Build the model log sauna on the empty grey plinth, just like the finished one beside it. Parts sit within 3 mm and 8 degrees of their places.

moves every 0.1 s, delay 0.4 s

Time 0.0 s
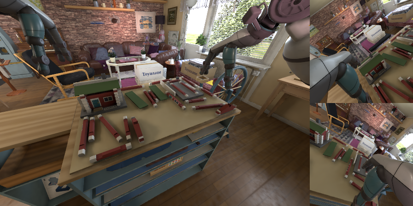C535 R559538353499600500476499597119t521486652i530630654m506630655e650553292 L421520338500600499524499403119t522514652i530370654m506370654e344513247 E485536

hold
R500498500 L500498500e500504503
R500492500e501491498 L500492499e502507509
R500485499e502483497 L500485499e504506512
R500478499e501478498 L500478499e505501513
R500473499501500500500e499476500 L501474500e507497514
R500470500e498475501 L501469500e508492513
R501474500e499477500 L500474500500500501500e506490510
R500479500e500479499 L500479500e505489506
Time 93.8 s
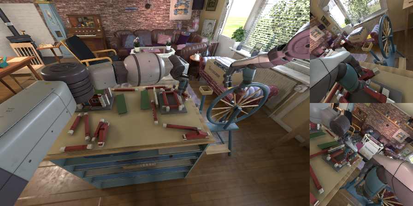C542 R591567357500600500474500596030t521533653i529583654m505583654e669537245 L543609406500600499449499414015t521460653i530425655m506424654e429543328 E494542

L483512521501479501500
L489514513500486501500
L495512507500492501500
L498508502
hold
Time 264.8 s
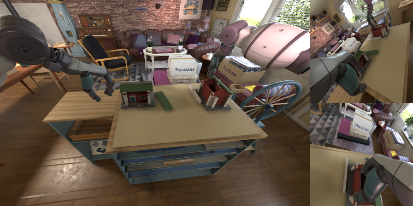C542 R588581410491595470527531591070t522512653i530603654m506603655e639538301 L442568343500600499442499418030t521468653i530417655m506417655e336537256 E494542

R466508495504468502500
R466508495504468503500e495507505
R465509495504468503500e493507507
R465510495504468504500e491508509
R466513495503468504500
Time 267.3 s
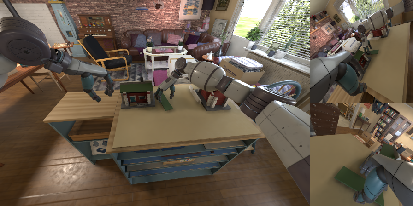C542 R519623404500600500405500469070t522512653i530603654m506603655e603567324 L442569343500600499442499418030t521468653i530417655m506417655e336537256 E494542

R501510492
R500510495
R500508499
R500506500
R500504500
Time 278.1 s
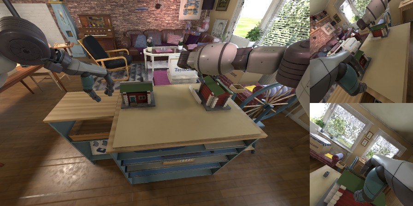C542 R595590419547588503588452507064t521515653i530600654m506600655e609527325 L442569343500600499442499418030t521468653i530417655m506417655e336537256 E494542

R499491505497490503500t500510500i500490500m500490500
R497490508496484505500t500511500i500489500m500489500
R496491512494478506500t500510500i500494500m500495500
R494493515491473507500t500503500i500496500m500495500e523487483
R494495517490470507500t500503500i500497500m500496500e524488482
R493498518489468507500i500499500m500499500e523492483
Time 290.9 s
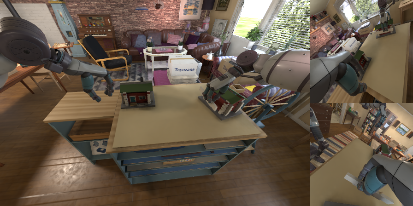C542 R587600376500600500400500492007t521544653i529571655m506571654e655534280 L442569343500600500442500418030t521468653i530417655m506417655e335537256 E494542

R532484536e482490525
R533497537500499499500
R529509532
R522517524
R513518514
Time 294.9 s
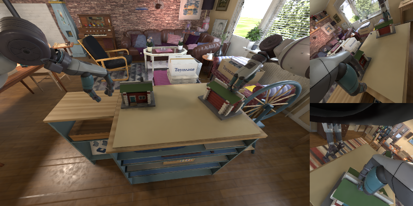C542 R621590383500600502406500467007t521544653i529571655m506571654e651532286 L442569343500600499442499418030t521468653i530417655m506417655e335537256 E494542

R500499500t500501500i500500501m500499500
Rt500499500i500501500m500501500
hold
Rt500500499i500501499m500501499
Rt500500499i500501500m500502500
Rt500496500i500506500m500505500
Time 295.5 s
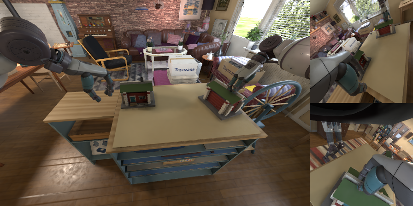C542 R621590383500600502406500467009t521542653i529572655m506572654e651532286 L442569343500600499442499418030t521468653i530417655m506417655e335537256 E494542

Rt500494500i500507500m500506500
R500498500
R500495500t500499500
R500491500
R500488500i501500500
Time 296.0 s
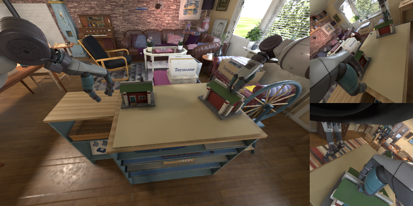C542 R621590383500600502406500467013t521540653i529574655m506575654e651532286 L442569343500600499442499418030t521468653i530417655m506417655e335537256 E494542

R500486500
R500487500
R500492500
hold
hold
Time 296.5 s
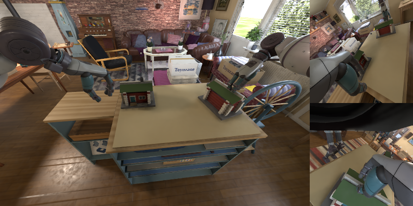C542 R621587383500600502406500467022t521537653i530580655m506579654e651531286 L442569343500600499442499418030t521468653i530417655m506417655e335537256 E494542

hold
Rt500494502i499507502m500496498
Rt500479503i497524503m500482483
Rt500465502i494539501m501476462
Rt501462498i493538496m502485453
Rt501471496i495524495m501497463
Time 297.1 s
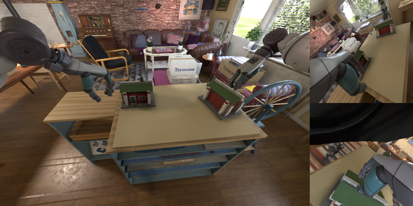C542 R621583383500600502406500467024t521535653i530581655m506578653e651530286 L442569343500600499442499418030t521468653i530417655m506417655e335537256 E494542

Rt500483496m501500480
Rt500492498m501498491
hold
R500499500t500505501i499499500m500499498
R501496498501500500500t500510501i499496501
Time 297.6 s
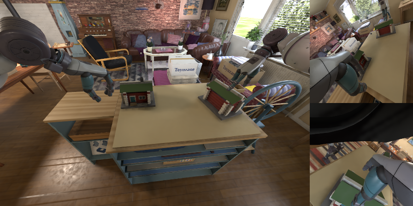C542 R621583383500600502406500467080t522491653i522626654m508556599e651530286 L442569343500600499442499418030t521468653i530417655m506417655e336537256 E494542

R503493494504500501500t500511501i500493502
R507493483509501503500t500511500i500491501
R511498472514501505500t500510500i500490500
R514510462518501507500t500511500i500490500
R515523458520501508500t500507500i500490500
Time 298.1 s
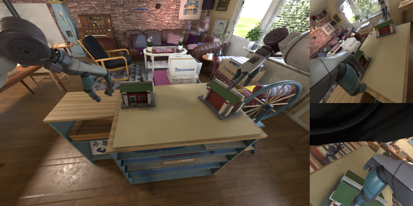C542 R621582382500600503406501467075t522494653i521626654m508554593e651530285 L442569343500600499442499418030t521468653i530417655m506417655e336537256 E494542

R513537463518502508500t500506500i500490500
R510545471514501507500t500504500i500495500
R506551480510501505500t500504500i500495500
R504553487507500503500t500502500i500497500
R503554493t500507500i500491500m500500497
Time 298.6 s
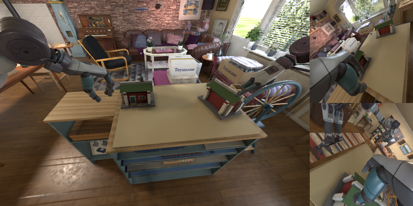C542 R627587368492595530405501469052t522509653i522609655m508554593e665535259 L442569343500600499442500418030t521468653i530417655m506417655e335537257 E494542

R502551496502500501500t500499500i500499500m500501500
R501544498t500499500m500500501
R500536499t500498500
R500525500
R500515500
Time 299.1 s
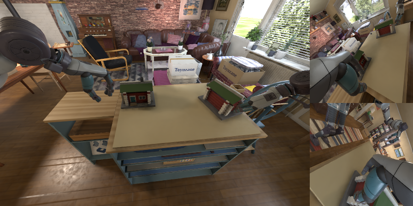C542 R629613361487589543405500470041t522516653i522599655m508554591e669539242 L442569343500600499442500418030t521468653i530417655m506417655e335537256 E494542

R500507499
hold
hold
hold
R499502502500499499500
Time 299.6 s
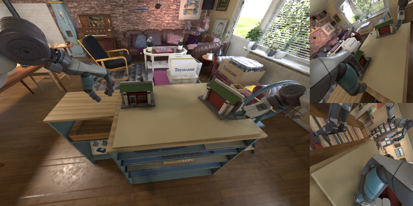C542 R629627360486589544404500470044t522514653i522602655m508554593e669541244 L442569343500600499442499418030t521468653i530417655m506417655e336537256 E494542

R498504504500497499500
R497505505
R498503504
R498501503
R498501504500501500500
R496501505t499500500
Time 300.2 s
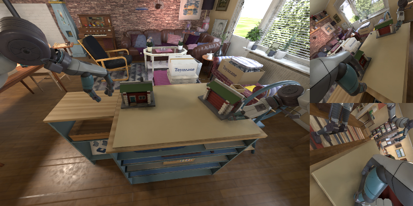C542 R629628361486589544405501469044t522514653i522602655m508554593e668542246 L442569343500600499442499418030t521468653i530417655m506417655e335537257 E494542

R495501506500502500500i499500500
R493501508500503500500i498501500
R491501511500504500500t498501500
R488502514501505500500t498502500
R486502517501506500500t497502500i496505500
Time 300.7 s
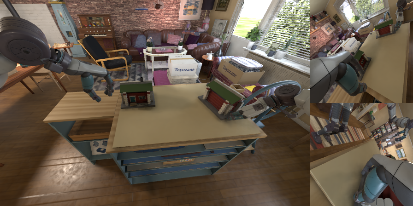C542 R628629363486589543405500468044t523513653i523601655m508554593e668542248 L442569343500600500442500418030t521468653i530417655m506417655e335537257 E494542

R484502520501506500500t497503500i494507500
R484502520501507500500i493508500
R484502520502507500500t496504500i494509500
R484502519502507500500t496504499i493510499
R484502519502507500500i493510499
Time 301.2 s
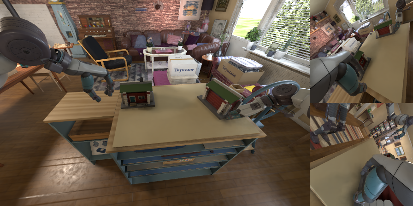C542 R625628365488590543404500472043t523512653i525597655m508554593e667542250 L442568343500600500442500418030t521468653i530417655m506417655e335538258 E494542

R484502519502507500500i492511499
R484501519501506500500i492511499
R485501519501506500500i492511499
R486501518502506500500
R487500516502506501500i493511499
